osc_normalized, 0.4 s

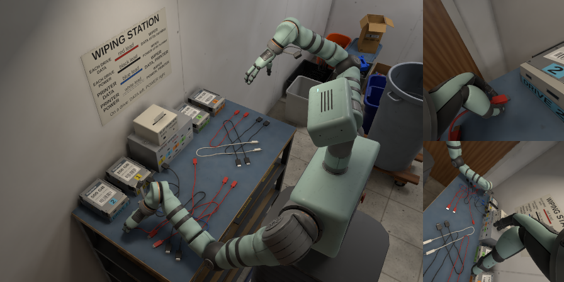R 420 -309 363, 16 -8 -98, 42 91 0, 81, tips 13 -10 103, 18 89 104, 3 90 105. L 587 323 14, 43 2 -90, 3 -100 0, 9, tips 13 -24 104, 13 -55 105, 6 -36 62. Base. Camera -30 704 1132, 39 -58 -71, -84 -55 0

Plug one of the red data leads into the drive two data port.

[0.000, 0.000, 0.000, 0.000, 0.000, 0.000, -1.00, 0.000, 0.000, 0.000, 0.000, 0.000, 0.000, 0.000, 0.000, 0.000, 0.000, 0.000, 0.000, 0.000, 0.000, 0.000, 0.85, 0.003, -0.016, -0.005, 0.003, 0.013, -0.005, 0.000, 0.000, 0.005, 0.000, 0.000, 0.000]
